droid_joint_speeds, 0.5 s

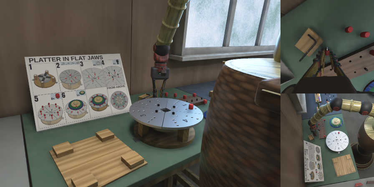R joints 10 72 1 71 0 36 8, 739 -125 842, -1 0 -100, -31 -95 0, 17. Torso joints 412. Camera -98 412 1202, 85 -43 -32, -44 -90 3

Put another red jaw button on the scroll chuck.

[-0.05, -0.29, 0.03, 0.24, -0.25, 0.03, -0.18, 0.88, 0.000]
